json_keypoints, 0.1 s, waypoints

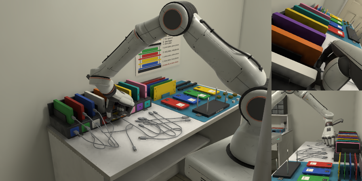R 696 146 19, 21 6 -97, 9 -99 -5, 0, tips 21 51 153, 26 80 156, 9 64 89, -14 61 80, -31 59 73. Base. Camera -317 684 572, 79 -51 -34, -55 -84 -2
{"arm": {"points": [670.3, 138.4, 136.1, 695.0, 156.1, 19.6, 696.9, 136.1, 18.7], "thumb": [20.9, 50.8, 153.0], "index": [25.9, 80.4, 155.8], "middle": [9.3, 64.0, 89.2], "ring": [-14.2, 61.2, 79.9], "little": [-31.0, 59.0, 72.5]}, "base": [0.0, 0.0, 0.000]}

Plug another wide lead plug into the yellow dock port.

{"arm": {"points": [678.7, 141.7, 135.8, 703.3, 158.4, 19.1, 705.3, 138.5, 18.4], "thumb": [29.1, 76.5, 139.4], "index": [31.9, 54.3, 139.8], "middle": [9.3, 64.0, 89.1], "ring": [-15.1, 61.5, 79.4], "little": [-30.4, 59.1, 72.7]}, "base": [0.7, -0.7, 0.000]}
